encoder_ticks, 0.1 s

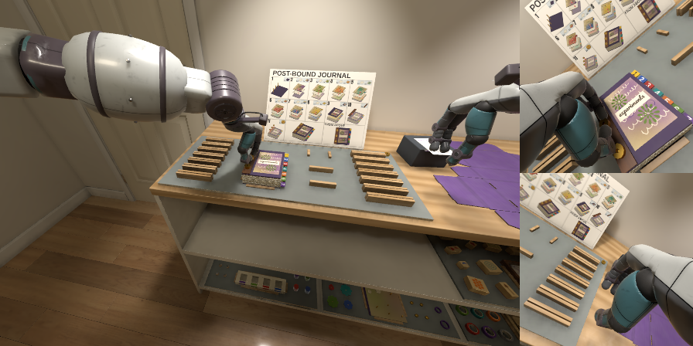R joints 150 70 -100 113 -104 71 -133, 741 -351 173, 0 0 -100, 100 0 0, 40, tips 22 28 153, 30 88 154, 6 88 154. L joints 151 45 -118 109 71 -56 62, 793 147 58, -4 3 -100, -99 16 4, 4, tips 24 -40 132, 27 -73 135, 8 -55 79. Torso joints 270. Base. Camera 265 17 412, 78 15 -61, 18 -98 0
3751,2844,910,3339,862,2854,531,40,22,28,153,30,88,154,6,88,154,3765,2559,707,3291,2857,1410,2756,4,24,-40,132,27,-73,135,8,-55,79,270,0,0,2048

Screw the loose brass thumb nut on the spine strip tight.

3752,2844,911,3339,863,2855,530,40,22,28,153,30,88,154,6,88,154,3752,2586,718,3260,2973,1510,2476,0,25,-45,131,28,-68,132,8,-55,79,269,0,0,2048
